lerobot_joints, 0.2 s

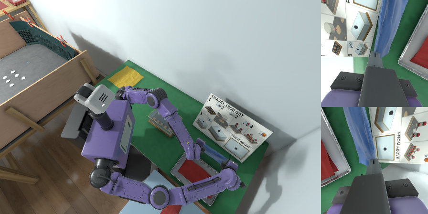R joints 85 16 102 39 -52 -75 -110, 735 -72 152, 28 58 -76, 43 63 64, 2. L joints 127 -17 38 71 -37 -90 58, 578 33 152, 35 53 -77, -43 -64 -64, 2. Torso joints 680. Base. Camera 401 -340 1146, -9 53 -84, 99 10 -4
{"right_j1.pos": 85.4, "right_j2.pos": 15.5, "right_j3.pos": 101.8, "right_j4.pos": 39.2, "right_j5.pos": -51.7, "right_j6.pos": -74.9, "right_j7.pos": -109.8, "right_grip.pos": 2, "left_j1.pos": 127.3, "left_j2.pos": -17.1, "left_j3.pos": 38.1, "left_j4.pos": 71.4, "left_j5.pos": -36.6, "left_j6.pos": -90.5, "left_j7.pos": 58.1, "left_grip.pos": 2, "t1.pos": 680.0, "forward.pos": 0.0, "left.pos": 0.0, "turn_left.pos": 0.0}

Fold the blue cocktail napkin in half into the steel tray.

{"right_j1.pos": 85.4, "right_j2.pos": 15.6, "right_j3.pos": 101.8, "right_j4.pos": 39.2, "right_j5.pos": -51.8, "right_j6.pos": -74.8, "right_j7.pos": -109.9, "right_grip.pos": 2, "left_j1.pos": 127.3, "left_j2.pos": -17.1, "left_j3.pos": 38.1, "left_j4.pos": 71.4, "left_j5.pos": -36.5, "left_j6.pos": -90.6, "left_j7.pos": 58.1, "left_grip.pos": 2, "t1.pos": 680.0, "forward.pos": 0.0, "left.pos": 0.0, "turn_left.pos": 0.0}
